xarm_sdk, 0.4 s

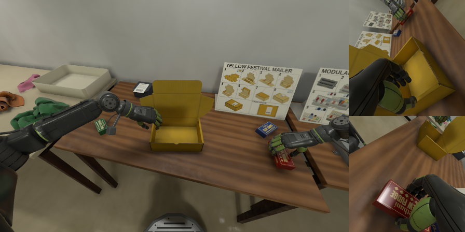R 393 -491 49, 0 0 -100, 19 98 0, 52, tips 16 13 124, 21 80 125, 4 81 125, -13 81 121, -28 79 109. L 489 103 126, 25 -10 -96, 0 99 -11, 30, tips 14 -24 125, 21 -69 125, 4 -69 126, -13 -70 121, -27 -72 109. Base. Head 0 45. Camera 104 -2 585, 71 0 -71, 0 -100 0
right.set_servo_cartesian([393.0, -491.0, 48.7, 179.8, 0.1, 169.3])
right.set_gripper_position(463)
right.move_thumb(15.9, 13.3, 124.4)
right.move_index(21.0, 80.4, 125.2)
right.move_middle(3.9, 80.7, 125.2)
right.move_ring(-12.5, 80.6, 121.2)
right.move_little(-27.8, 79.4, 109.1)
left.set_servo_cartesian([488.7, 103.0, 126.4, -173.7, 14.5, -178.5])
left.set_gripper_position(268)
left.move_thumb(14.4, -24.1, 124.5)
left.move_index(21.1, -69.3, 125.4)
left.move_middle(4.0, -69.4, 125.7)
left.move_ring(-12.8, -69.9, 121.3)
left.move_little(-27.1, -72.0, 109.4)
base.move(0.0, 0.0, 0.0)
head.move(0.0, 45.0)

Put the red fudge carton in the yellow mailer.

right.set_servo_cartesian([393.0, -491.3, 94.1, 179.8, 0.0, 169.2])
right.set_gripper_position(335)
right.move_thumb(15.5, 27.4, 122.6)
right.move_index(20.9, 72.1, 124.5)
right.move_middle(4.1, 77.4, 124.4)
right.move_ring(-12.5, 79.2, 120.9)
right.move_little(-27.6, 78.1, 109.1)
left.set_servo_cartesian([488.7, 103.1, 126.4, -173.6, 14.5, -178.5])
left.set_gripper_position(270)
left.move_thumb(14.2, -24.3, 124.3)
left.move_index(21.1, -69.2, 125.4)
left.move_middle(4.1, -70.1, 125.4)
left.move_ring(-12.5, -70.5, 121.1)
left.move_little(-28.0, -71.4, 109.5)
